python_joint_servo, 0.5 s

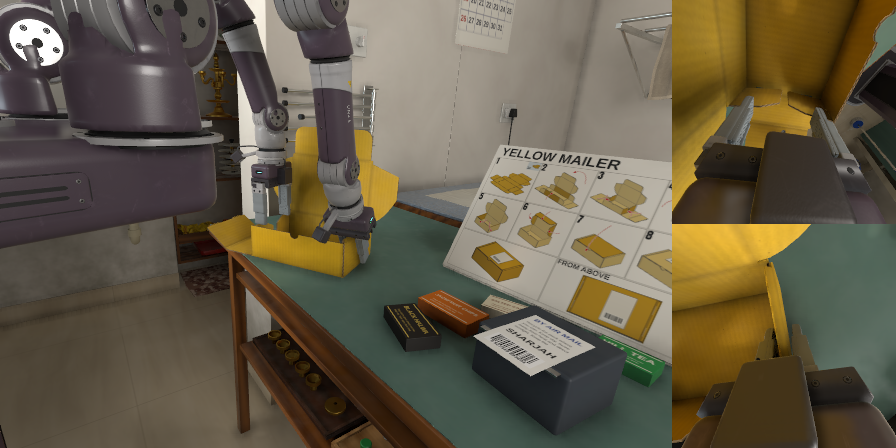R joints -10 42 49 76 -3 -14 -2, 506 -103 25, 43 9 -90, 26 -96 3, 24. L joints -12 38 34 87 1 20 -64, 443 106 83, 1 -1 -100, -97 -25 -1, 83. Torso joints 740. Base. Camera -98 -565 328, 72 63 -30, 67 -75 4
right.servo_j([-0.183, 0.735, 0.860, 1.331, -0.053, -0.238, -0.035])
right.gripper.move(0.024)
left.servo_j([-0.212, 0.659, 0.589, 1.523, 0.011, 0.357, -1.112])
left.gripper.move(0.083)
torso.move(0.740)
base.move(0.000, 0.000, 0.000)

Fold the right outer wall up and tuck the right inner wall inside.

right.servo_j([-0.161, 0.707, 0.910, 1.361, -0.134, -0.377, 0.040])
right.gripper.move(0.007)
left.servo_j([-0.211, 0.687, 0.599, 1.510, 0.005, 0.338, -1.104])
left.gripper.move(0.084)
torso.move(0.738)
base.move(0.000, 0.000, -0.001)
